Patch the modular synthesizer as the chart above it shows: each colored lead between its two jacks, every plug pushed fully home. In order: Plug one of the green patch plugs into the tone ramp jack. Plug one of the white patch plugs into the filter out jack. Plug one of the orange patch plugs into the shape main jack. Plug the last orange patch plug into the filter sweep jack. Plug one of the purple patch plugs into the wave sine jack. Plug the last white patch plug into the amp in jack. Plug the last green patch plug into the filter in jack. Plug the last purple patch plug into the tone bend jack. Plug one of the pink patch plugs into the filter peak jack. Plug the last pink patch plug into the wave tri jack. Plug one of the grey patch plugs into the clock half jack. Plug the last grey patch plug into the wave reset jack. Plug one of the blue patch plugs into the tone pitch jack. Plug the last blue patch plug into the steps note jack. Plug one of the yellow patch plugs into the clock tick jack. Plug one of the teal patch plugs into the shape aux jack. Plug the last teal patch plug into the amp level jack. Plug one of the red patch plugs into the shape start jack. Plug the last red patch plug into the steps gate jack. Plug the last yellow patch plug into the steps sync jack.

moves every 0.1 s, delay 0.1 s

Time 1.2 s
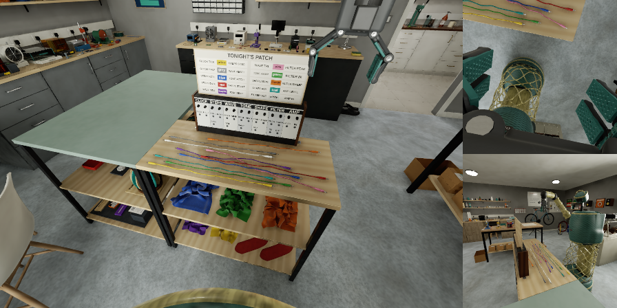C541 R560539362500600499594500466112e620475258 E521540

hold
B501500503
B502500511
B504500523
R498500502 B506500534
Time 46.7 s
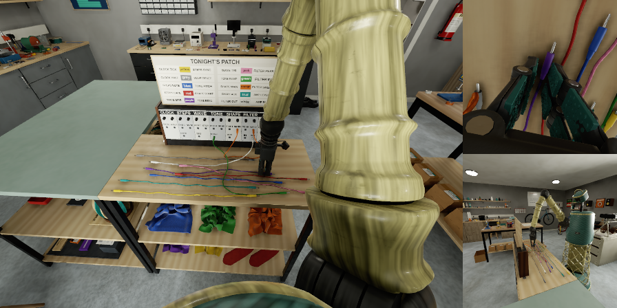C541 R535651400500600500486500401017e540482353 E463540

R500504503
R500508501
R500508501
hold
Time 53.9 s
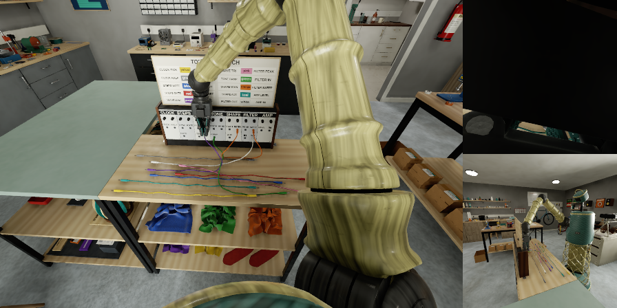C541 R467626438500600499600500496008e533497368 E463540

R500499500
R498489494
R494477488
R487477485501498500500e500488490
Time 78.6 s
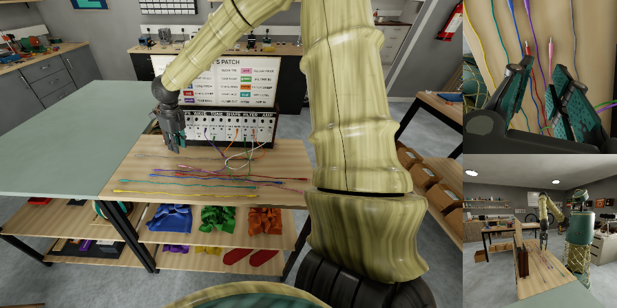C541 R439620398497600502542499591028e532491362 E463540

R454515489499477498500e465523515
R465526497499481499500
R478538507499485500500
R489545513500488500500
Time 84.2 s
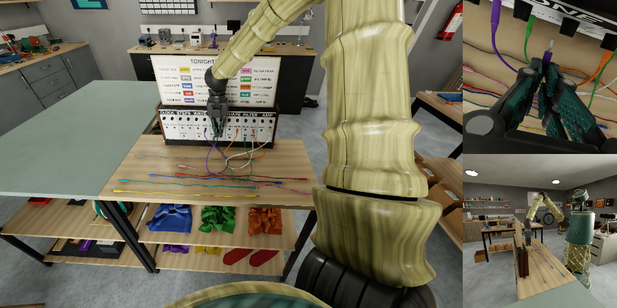C541 R486623430500600500600500496008e546488359 E463540

R501511505
R500502501
hold
R499499499
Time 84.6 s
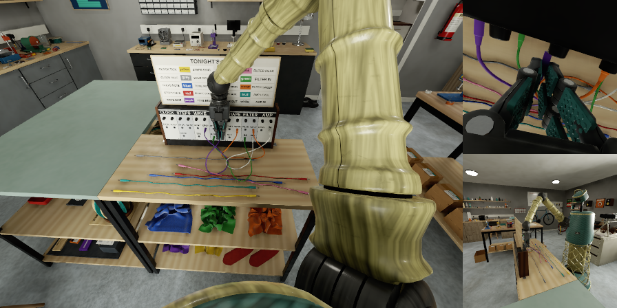C541 R486626431500600500600500495008e546490361 E463540

hold
hold
R499500502
R499500504
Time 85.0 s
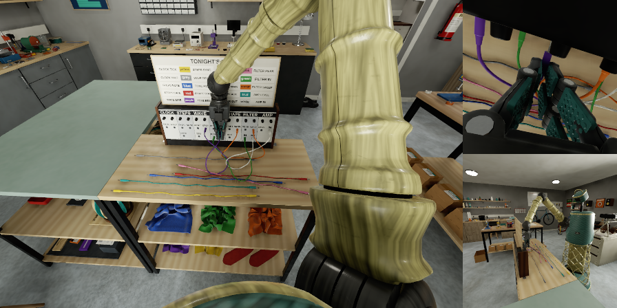C541 R486626432500600500600500495008e545490361 E463540

R499500505
R500500505
R500500506
R500500506
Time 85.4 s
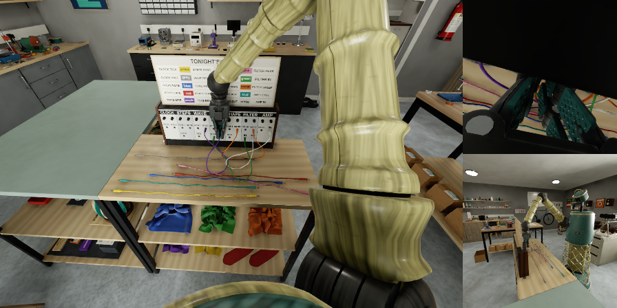C541 R486626434500600499600500495008e545492363 E463540

R500501506
hold
hold
hold
R500501504
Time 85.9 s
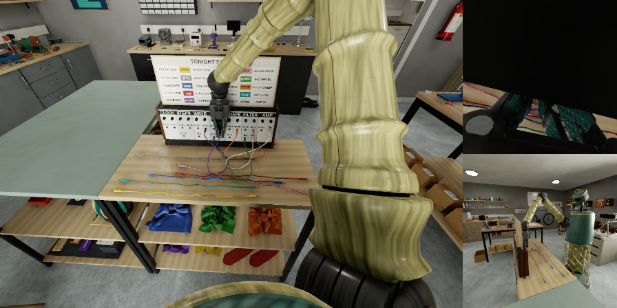C541 R486626435500600500600500495008e545492363 E463540

R501500507
R501501508
R500501509
R500501508
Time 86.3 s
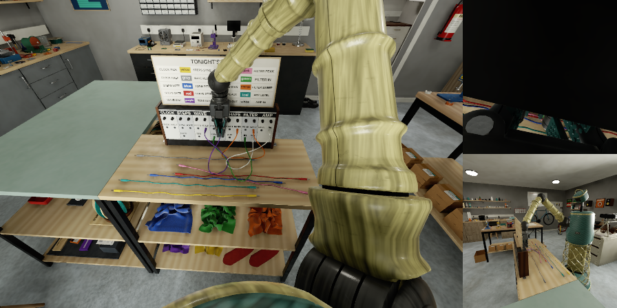C541 R486626437500600499600500495008e545493364 E463540

hold
hold
R500501506
R501501507
hold
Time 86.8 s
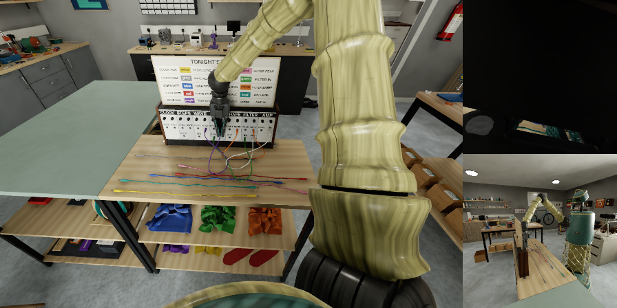C541 R486626437500600499600500495008e546494365 E463540

hold
R500501504502500499520
R499499500
R496491491501500500500
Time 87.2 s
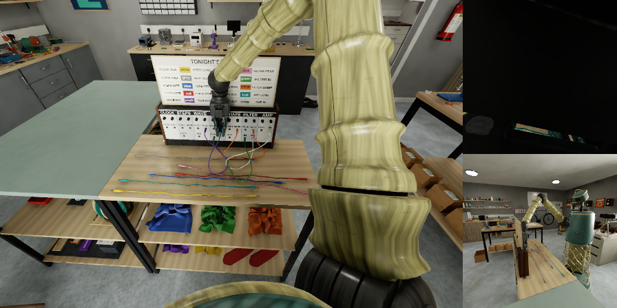C541 R486627437500600499600500495029e545493363 E463540

R491480482501499500500
R480479476501494500500e497486487
R469487473500487500500e494491492
R462495474499477500500e493497498
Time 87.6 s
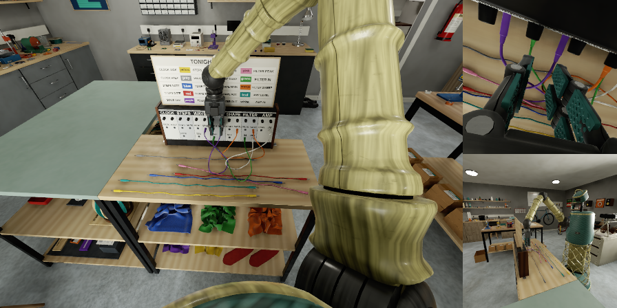C541 R478619428500600500600500505028e543487359 E463540

R461499474500468500500e494503503
R461500474500464500500e496507507
R462501474500463500500e495509509
R464506477500465500500e493511510
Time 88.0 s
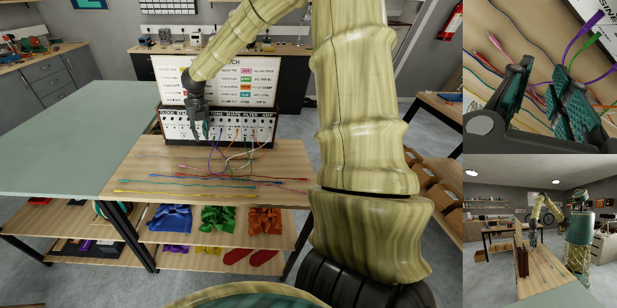C541 R462620417500600500585500553028e540489361 E463540

R468512480500467500500
R473518484499469500500
R479525487499471500500
R486533491500472501500
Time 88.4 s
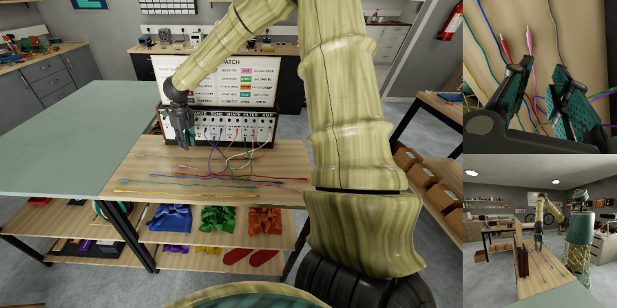C541 R450627410501600500551500586028e535496366 E463540

R492538494500474501500e496526520
R496538497500482501500e495525518
R499534499500491501500e493519513
R500520500e495511507
